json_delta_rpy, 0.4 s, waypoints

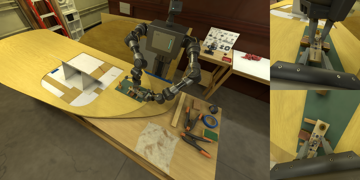R 613 -17 84, 0 0 -100, -87 -49 0, 43. L 620 38 66, -11 -90 -42, -99 12 0, 37. Base. Camera 1210 290 892, -56 -29 -77, -51 86 4

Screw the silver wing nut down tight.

{"right": {"position": {"x": 0.2, "y": 0.1, "z": 0.4}, "rotation": {"roll": 0.0, "pitch": 0.0, "yaw": 33.6}, "grip": 0.03}, "left": {"position": {"x": 0.1, "y": -0.1, "z": -0.1}, "rotation": {"roll": 0.0, "pitch": -0.1, "yaw": -0.1}, "grip": 0.23}}
